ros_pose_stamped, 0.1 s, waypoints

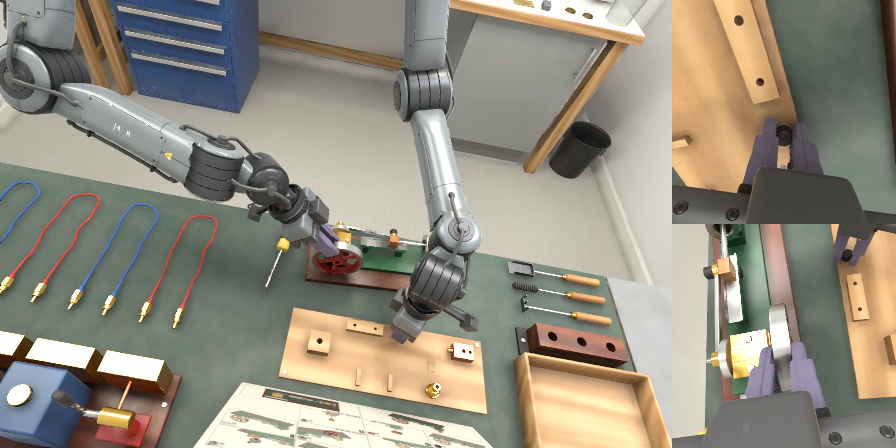R 342 132 119, 10 61 -78, 99 -16 0, 16. L 483 275 19, 0 0 -100, -77 64 0, 15. Base. Camera 777 13 768, -59 16 -79, 10 99 13
right_pose: {position: {x: 0.3418, y: 0.1316, z: 0.1187}, orientation: {x: -0.720, y: -0.611, z: -0.250, w: 0.215}}
right_gripper: {position: 0.0158}
left_pose: {position: {x: 0.4835, y: 0.2751, z: 0.0191}, orientation: {x: -0.427, y: 0.904, z: -0.002, w: 0.001}}
left_gripper: {position: 0.0152}
base: {forward: 0.0000, left: 0.0000, turn_left: 0.000}

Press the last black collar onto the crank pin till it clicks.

right_pose: {position: {x: 0.3393, y: 0.1299, z: 0.1082}, orientation: {x: -0.723, y: -0.612, z: -0.243, w: 0.209}}
right_gripper: {position: 0.0059}
left_pose: {position: {x: 0.4823, y: 0.2747, z: 0.0184}, orientation: {x: -0.430, y: 0.903, z: -0.002, w: 0.001}}
left_gripper: {position: 0.0000}
base: {forward: 0.0004, left: 0.0000, turn_left: 0.000}
